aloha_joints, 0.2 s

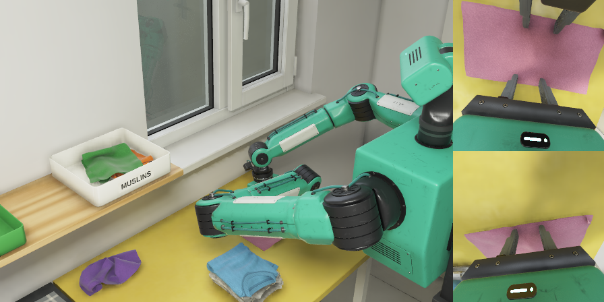R joints 85 15 -115 73 103 -70 -125, 606 -58 798, -21 0 -98, 1 -100 0, 46. L joints 67 12 -97 100 53 -84 92, 493 -51 798, 21 1 -98, -1 -100 -1, 46. Torso joints 653. Base. Camera -458 1077 1907, 65 -58 -49, -67 -75 0
[1.165, 0.209, -1.686, 1.746, 0.924, -1.468, 1.603, 0.42, 1.477, 0.254, -2.002, 1.281, 1.802, -1.221, -2.186, 0.42, 0.653, 0.000, 0.000, 0.000]

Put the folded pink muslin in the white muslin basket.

[1.159, 0.207, -1.688, 1.739, 0.919, -1.464, 1.602, 0.42, 1.472, 0.253, -2.003, 1.277, 1.799, -1.219, -2.188, 0.42, 0.653, 0.000, 0.000, 0.000]
